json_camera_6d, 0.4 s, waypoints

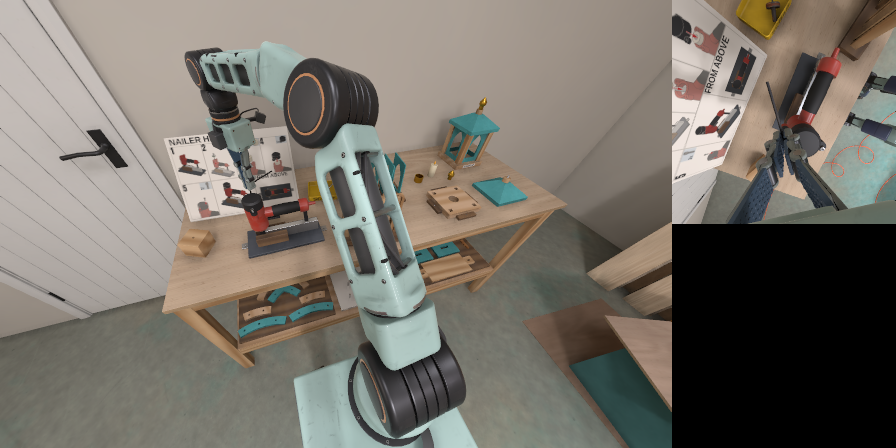R -257 -122 659, 0 69 72, 81 42 -40, 3. Base. Camera 618, 0 -69 -72
{"arm": {"position": [-0.257, -0.122, 0.659], "rotation": [0.580, -0.590, 0.562, 0.815, 0.421, -0.399], "gripper": 0.003}, "base": [0.000, 0.000, 0.000]}

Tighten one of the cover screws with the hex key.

{"arm": {"position": [-0.255, -0.119, 0.657], "rotation": [1.000, -0.005, -0.003, 0.001, 0.724, -0.689], "gripper": 0.000}, "base": [0.000, 0.000, 0.000]}
